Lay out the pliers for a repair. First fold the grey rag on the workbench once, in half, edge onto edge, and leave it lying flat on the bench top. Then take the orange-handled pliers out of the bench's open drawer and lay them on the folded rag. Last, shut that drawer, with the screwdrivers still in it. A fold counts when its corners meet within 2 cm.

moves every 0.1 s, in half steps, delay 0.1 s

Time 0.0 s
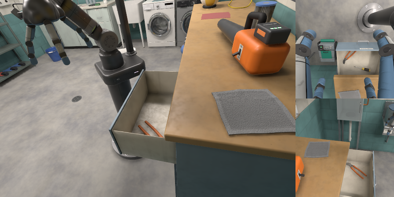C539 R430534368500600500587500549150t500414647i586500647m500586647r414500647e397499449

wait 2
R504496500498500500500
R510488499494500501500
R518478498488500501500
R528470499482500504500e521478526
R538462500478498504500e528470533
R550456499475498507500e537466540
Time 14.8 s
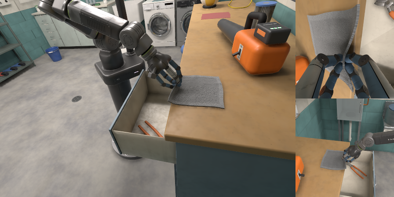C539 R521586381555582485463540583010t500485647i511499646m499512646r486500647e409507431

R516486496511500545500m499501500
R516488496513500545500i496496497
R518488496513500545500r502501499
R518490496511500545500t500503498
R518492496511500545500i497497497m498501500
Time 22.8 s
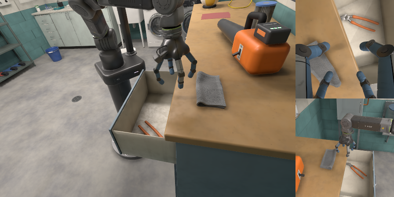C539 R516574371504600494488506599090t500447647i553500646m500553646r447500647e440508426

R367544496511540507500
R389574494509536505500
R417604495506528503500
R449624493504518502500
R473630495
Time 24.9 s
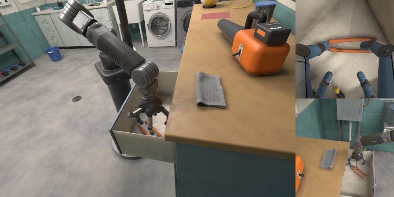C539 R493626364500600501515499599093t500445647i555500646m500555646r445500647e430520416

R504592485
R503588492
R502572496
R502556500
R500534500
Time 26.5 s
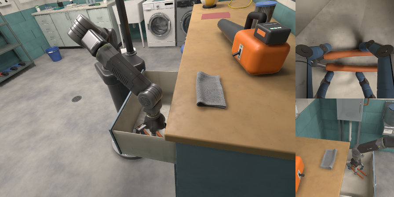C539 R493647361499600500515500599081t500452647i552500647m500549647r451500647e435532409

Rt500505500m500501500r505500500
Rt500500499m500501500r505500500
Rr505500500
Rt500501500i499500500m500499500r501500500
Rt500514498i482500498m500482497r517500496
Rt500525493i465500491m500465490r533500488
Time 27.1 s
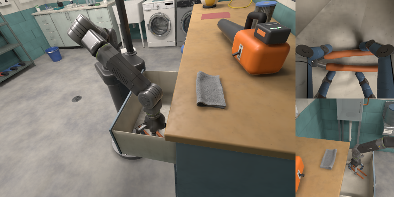C539 R493647361499600500515500599079t500454646i553500647m500549647r457500647e435532409

Rt500532487i455501483m500457482r543500479
Rt500531488i460503485m503461484r540497481
Ri465506487m506464485r539494481
Ri467508487r539492481
R500490500t500527489m507464485r539491481
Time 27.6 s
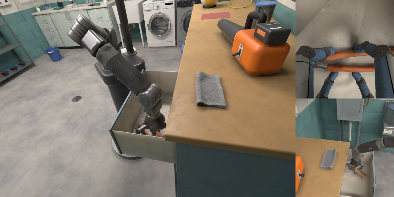C539 R493647361499600500515500599064t500460645i542495645m496540645r462505645e435533409

R500472502i466509487r539490481
R499446508500504498500
R498420516500514498500i466511487m507464485r539488481
R495404529500528500500
R494396541500540500500i466512487m508464485r539487480
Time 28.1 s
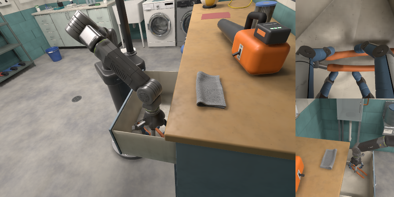C539 R493640363500600500517500598064t500460645i542496645m496540645r462505645e434528411

R495396549500546500500
R495396551502550500500i466512487m509464485r539485480
R497394547502550500500
R500392540502552500500i466513486r539484480
R499390532500552500500
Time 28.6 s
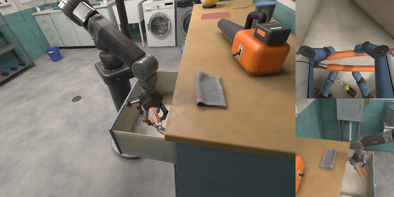C539 R493620371500600500547500588064t500460645i542497645m496541645r462504645e431511422

R503388524500552500500i466514486m510464485r539483480e490452551
R506386517502550500500e480466538
R505384511502552500500i466514486m511464485r539482480e477476531
R509382509502546500500e479480526
R511376511500538500500t499527489i466515486m512464484r539481479e482484522
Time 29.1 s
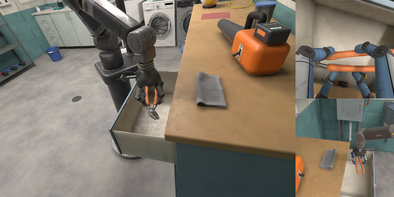C539 R493597376500600500575500566064t500460645i542497645m496541645r462503645e429501433

R529378509500526500500e490496505
R555384506t499527489i466516486m513464484r539480479e513508491
R587408501t499528489r538479480
R614440494
R634470491
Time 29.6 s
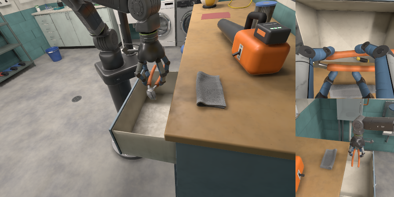C539 R501574378500600499586500551064t500460645i542497645m496541645r461503645e429501434

R642490489t499528489i466517486m514464485r538478480
R648498488
R647502486
R640508489t499528489i466518485m515464484r538477479
R624512491500502498500
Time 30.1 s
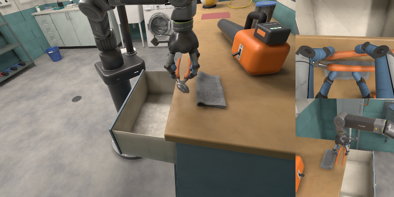C539 R529570375500600500586500551064t500460645i542498645m495541645r461503646e452513424

R606518492
R580528493t499528489i466519485m516464484
R556538496498500498500
R532532497
Rt499528489i466520485m517464484
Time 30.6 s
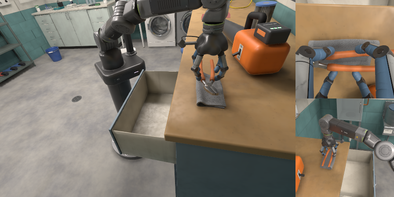C539 R549575373500600500586500551065t500460645i542498645m496541645r461503646e476530426

hold
hold
Rt499528489m518464484
Rt499528489i466521485m519464484
R500504500t499528489
R500518500t499528488m519463483
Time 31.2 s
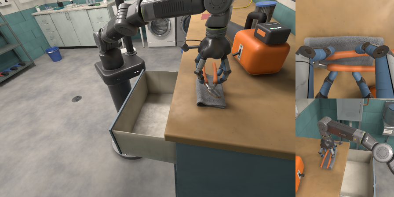C539 R551578373501600499586500551065t500460645i542498645m496541645r461503646e477531426

R500530500t499528488
R500536500t499528489i466522484m520463483
R500534500502502500500t499528489
R500530500t499528489
R500526500t498528489m521463483
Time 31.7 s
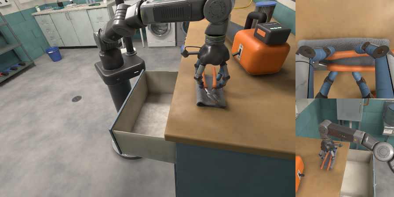C539 R551584373501600500586499551065t500460645i543498645m496541645r461503646e476532424

R500520500t498528489i466523484
R500514500500500502500t500530488i460502483m504459482r542497480
hold
R500502500
Rt500531487r542494479
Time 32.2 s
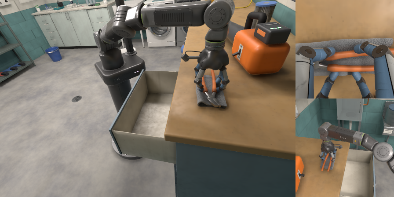C539 R551587373500600500586500550063t500462645i541495645m495540645r462506645e475533423

hold
Rm505459481r542493479
R500502500t500530488i463504484m504459482r542496480
Rt500522492i471504489m503468488r533496486
Rt500505499i491503498m503489498r510496497
Rt500490501i508504502m503508501r490494501
Rt500487501i512504502m503511501r485494501
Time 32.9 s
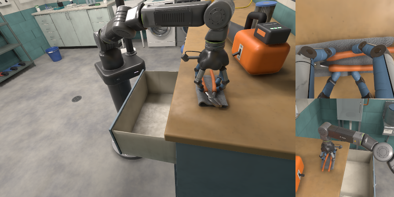C539 R551587373500600500586500550060t500462646i539493645m494539645r465510645e476533423

Rt500488501i512505502m504512501r484493501
Rt500494501i510506501m505510501r488492501
Rt500499500i504505500m503503500r497495500
R500498500i500503500m502499500r501498500
R500490500t500504499i494501499m500494499r505500499
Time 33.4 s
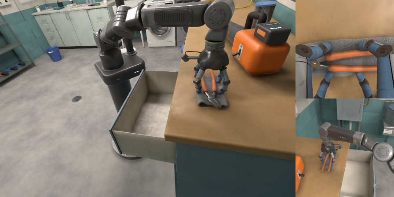C539 R551587373500600500586500550086t500449647i552499647m500552647r448500647e475533423

R500476502t500509499i486500498m500487498r512501499
R500458502t500512498i481500497m500483497r517501498
R500442502500500498500t500497501i502500501m500503501r497500501
R500434500498500496500t500493501i509501501r492500501
R498432500495500494500t500492501i511500501
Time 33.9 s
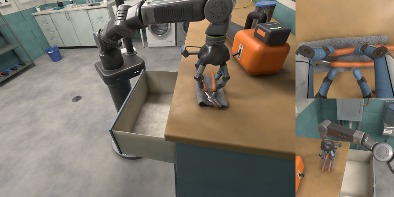C539 R551582373500600500586500550064t500458646i539500645m500539645r461500645e477532425

R498450502
hold
R500490500498500498500
hold
hold
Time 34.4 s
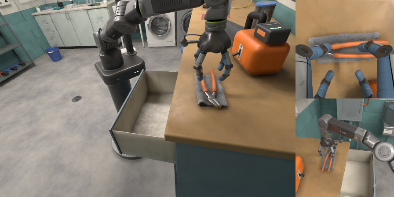C539 R551573373503600498586499551082t500451647i550500646m500549647r451500646e476529426

hold
hold
R474498505t500505500i495500500m500495500r505500500
R449498510
R419496515498496500500t500505500i495500500m500495500r505500500
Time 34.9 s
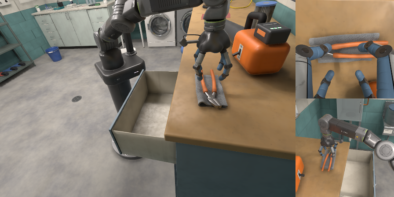C539 R550573373503600497586499551078t500453647i548500647m500547647r453500646e475528426

R406498522496490498500t500505500i495500500m500494500r505500500
R394498526494482497500t500505500i495500500m500494500r505500500
R386500528489472493500t500505500i495500500m500494500r505500500
R382502529485462492500t500505500i495500500m500494500r505500500
R381506531481458490500t500505500i495500500m500494500r505500500
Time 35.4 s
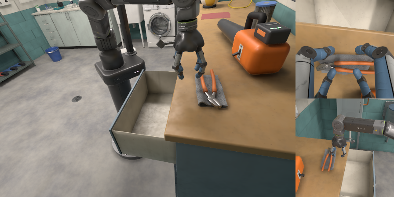C539 R530572377507600493580499560062t500461647i541500647m500539647r460500646e449510426

R383512531481456492500t500505500i495500500m500494500r505500500e369432571
R389516530481458492500t500505500i495500500m500494500r505500500e386442579
R392520528483458492500t500505500i495500500m500494500r505500500e400450583
R398524525483460492500t500505500i495500500m500494500r505500500
R400528523483462494500t500505500i495500500m500494500r505500500e407478570
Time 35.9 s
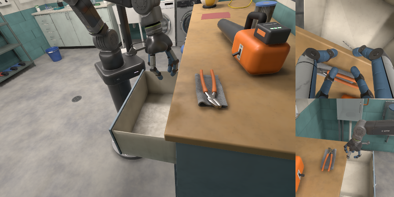C539 R508574383517597483559504581046t500469647i533500647m500531647r467500646e424496441

R400532523483462494500t500505500i495500500m500494499r505500500e384506545
R396532523483460492500t500505500i495500500m500494499r505500500e360530529
R392530524483458490500t500505500i495500500m500494500r505500500e348546531
R390528524481456490500t500505500i495500500m500495500r505500500e346558541
R388530526479456488500t500505500i495500500m500495500r505500500
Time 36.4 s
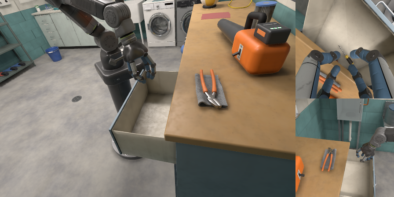C539 R488580388528593478535512593029t500476647i526500647m500522647r474500647e400497451

R386532526479456488500t500505500i495500500m500495500r505500500
R386532526479456490500t500505500i495500500m500495500r505500500
R386532526481456490500t500505500i495500500m500495500r505500500
R390540526481454490500t500505500i495500500m500494500r505500500
R396550523481454490500t500505500i495500500m500494500r505500500
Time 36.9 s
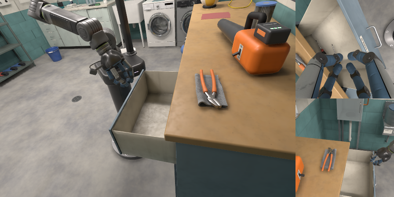C539 R465586393543587476506524597015t500484647i519500647m500515647r481500647e370514463

R412568520479454490500t500505500i495500500m500494500r505500500
R435588515479454490500t500505500i494500500m500494500r505500500
R459604509479454490500t500505500i494500500m500494500r506500500
R480614504479454490500t500505500i494500500m500495500r506500500
R498616500483462492500t500505499i494500499m500496499r506500499
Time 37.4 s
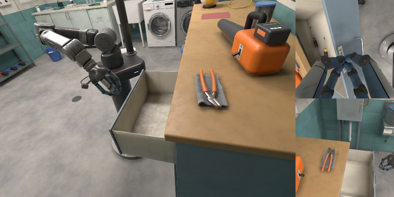C539 R451602397557580479478539590000t500492647i512500647m500508648r488500647e353542475

R514616496487474495500t500504499i493500499r507500499
R529598493i495500497m500494497r506500497
R543570491t500505497i492500495m500491495r508500495
R541538491498498500500t500506497r508500495
R527518493i492500496m500492496r508500496
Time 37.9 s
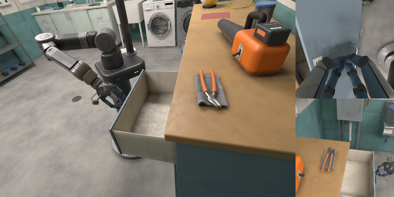C539 R456622396562577483466545583000t500493647i511500647m500507648r489500648e351555469

R514506496500500500500
hold
hold
hold
R512500497500500498500
R525500493
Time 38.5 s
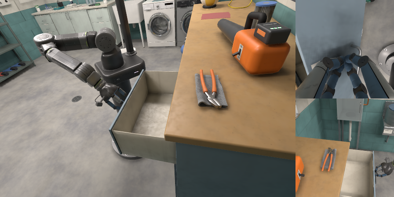C539 R458623395562577483466545583000t500493647i511500647m500507648r489500648e352555465

R543500487499500494500
R563500483497500492500t500504497m500492495r506498497
R584500479497500490500t500514491i478499487m500477485r520497488
R598500475497500490500t500523483i465499473m499464471r533497475e536502410
R610500472497500488500t500528479i459499465m499458463r539497467
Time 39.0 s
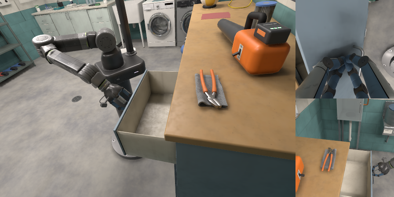C539 R466623393564575483468547582000t500495646i510501647m501508648r492503646e354555457

R615500469496500486500
R621502469496500484500m498458463
R622500471496500484500
R624500470496500484500e572510404
R622500471496500486500e575518409
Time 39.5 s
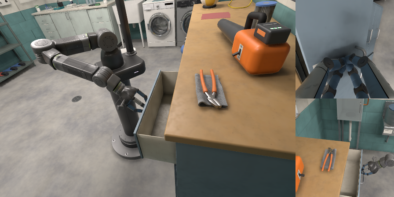C539 R487623387570569481472551581000t500497645i509501647m502507647r493504646e364556438

R618498471496500486500e574526420
R610498474496500486500e571530430
R598498477497500488500e562532441
R585498483497500488500e555532454
R567498487
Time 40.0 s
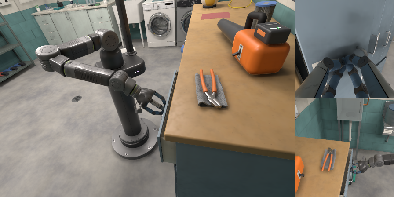C539 R508623381575563480476555580000t500497645i509501647m502507647r493504646e377560422

R551496490497500492500
R536496494
hold
hold
hold
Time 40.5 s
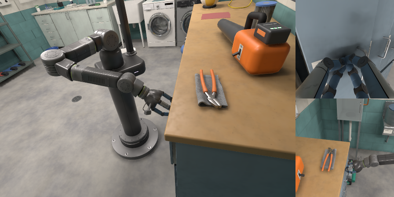C539 R517623379577560479478557579000t500497645i509501647m502507647r493504646e383563418

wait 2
R512496501
R518496500
R522496498
R524494497
R524494499
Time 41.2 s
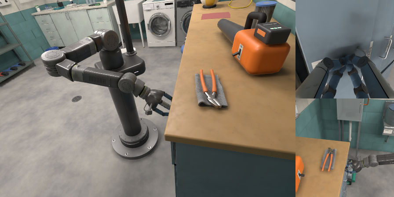C539 R518623378577559479478557579000t500497645i509501647m502507647r493504646e384564417

R524494499
R524494499
R524496497
R528496499
R500500502500500500500
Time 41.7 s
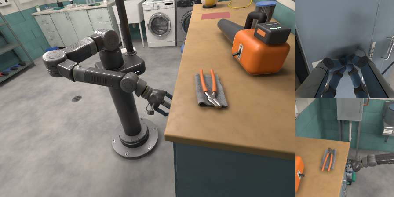C539 R520623378577560478478557579000t500498645i509501647m502508648r493505645e386564416

R500498504500500498500t500524481
hold
hold
hold
hold
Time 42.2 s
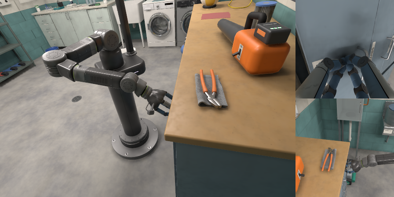C539 R520623378577559478479557579000t500498645i509501647m502507648r493504645e386564416

R481486508502498504500t500524481i461499467m498459464r537496469
R457474515503498510500t500510490i476499481m498474479r522497483e472456521
R430458520504500518500t500487499i504499496m499505495r493497497e458434537
R414444523506500521500t500474502i523499500m499526500r474496501e449426548
R412424524507500525500t500473502i524499501m500527501r474497502e452420554
R418406523509498527500t500480502i520500503e459424553
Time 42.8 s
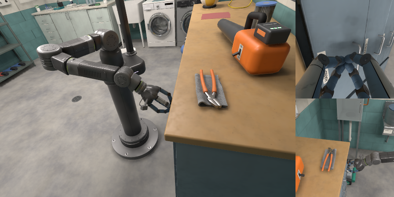C539 R511618381573565480474554580010t500486645i515499644m501512644r486501644e380555421

R432396521507498529500t500492500i509500501m500510501e475430545
R446396518507498527500r497500500
R460410516507498523500i501501500m499501500
R469426511506498517500i500501500
R481454508i499501500m499500500r501500500
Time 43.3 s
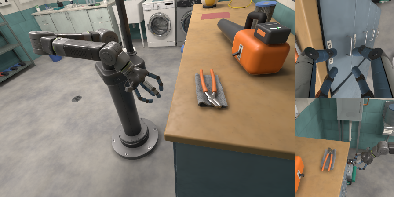C539 R497599385560578483465544583051t500466646i534499647m501533647r466500646e375541429

R490476503503500506500
hold
hold
hold
hold
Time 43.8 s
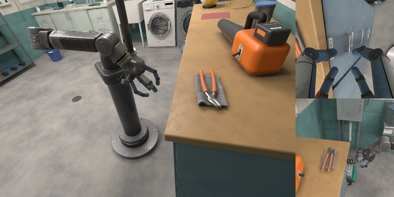C539 R494593386556582485463541583051t500466646i533500647m500534647r467500646e375538431

hold
hold
hold
hold
hold
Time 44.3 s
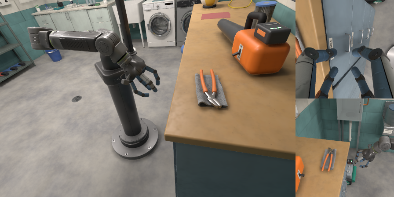C539 R494593386556582485463541583051t500466646i533500647m500534647r467500646e375538431

hold
hold
hold
hold
hold
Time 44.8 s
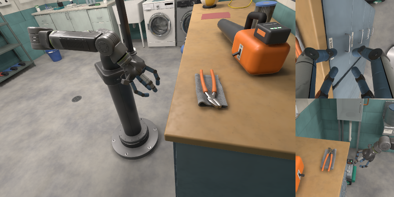C539 R494593386556582485463541583051t500466646i533500647m500534647r467500646e375538431

done
